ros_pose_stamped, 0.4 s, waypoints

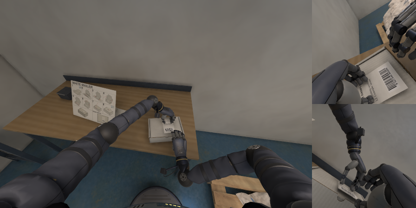R 441 -108 914, 84 6 -55, 55 4 84, 31, tips 15 24 125, 21 70 126, 4 70 126, -12 71 122, -28 72 109. L 565 -87 892, -9 -2 -100, -11 99 -1, 34, tips 15 -23 124, 21 -71 126, 4 -71 125, -13 -72 121, -28 -74 109. Base. Head 0 46. Camera 128 1 1528, 70 0 -72, 0 -100 0
right_pose: {position: {x: 0.4410, y: -0.1079, z: 0.9137}, orientation: {x: 0.599, y: 0.644, z: 0.348, w: 0.325}}
right_gripper: {position: 0.0310}
right_thumb: {thumb_x: 0.0153, thumb_y: 0.0239, thumb_z: 0.1247}
right_index: {index_x: 0.0211, index_y: 0.0697, index_z: 0.1255}
right_middle: {middle_x: 0.0040, middle_y: 0.0701, middle_z: 0.1255}
right_ring: {ring_x: -0.0123, ring_y: 0.0707, ring_z: 0.1218}
right_little: {little_x: -0.0278, little_y: 0.0725, little_z: 0.1093}
left_pose: {position: {x: 0.5653, y: -0.0867, z: 0.8923}, orientation: {x: 0.053, y: -0.997, z: 0.010, w: 0.047}}
left_gripper: {position: 0.0335}
left_thumb: {thumb_x: 0.0153, thumb_y: -0.0227, thumb_z: 0.1242}
left_index: {index_x: 0.0206, index_y: -0.0710, index_z: 0.1256}
left_middle: {middle_x: 0.0039, middle_y: -0.0715, middle_z: 0.1249}
left_ring: {ring_x: -0.0125, ring_y: -0.0716, ring_z: 0.1214}
left_little: {little_x: -0.0276, little_y: -0.0737, little_z: 0.1090}
base: {forward: 0.0000, left: 0.0000, turn_left: 0.000}
head: {pan: -0.001, tilt: 0.800}

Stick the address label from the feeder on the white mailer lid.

right_pose: {position: {x: 0.4349, y: -0.1929, z: 0.9271}, orientation: {x: 0.613, y: 0.667, z: 0.320, w: 0.278}}
right_gripper: {position: 0.0516}
right_thumb: {thumb_x: 0.0153, thumb_y: 0.0136, thumb_z: 0.1247}
right_index: {index_x: 0.0211, index_y: 0.0801, index_z: 0.1256}
right_middle: {middle_x: 0.0039, middle_y: 0.0805, middle_z: 0.1256}
right_ring: {ring_x: -0.0123, ring_y: 0.0808, ring_z: 0.1218}
right_little: {little_x: -0.0279, little_y: 0.0828, little_z: 0.1094}
left_pose: {position: {x: 0.5499, y: -0.0862, z: 0.9040}, orientation: {x: 0.057, y: -0.997, z: 0.002, w: 0.053}}
left_gripper: {position: 0.0370}
left_index: {index_x: 0.0206, index_y: -0.0706, index_z: 0.1256}
left_middle: {middle_x: 0.0031, middle_y: -0.0791, middle_z: 0.1287}
left_ring: {ring_x: -0.0126, ring_y: -0.0720, ring_z: 0.1214}
left_little: {little_x: -0.0277, little_y: -0.0735, little_z: 0.1090}
base: {forward: 0.0001, left: 0.0000, turn_left: -0.001}
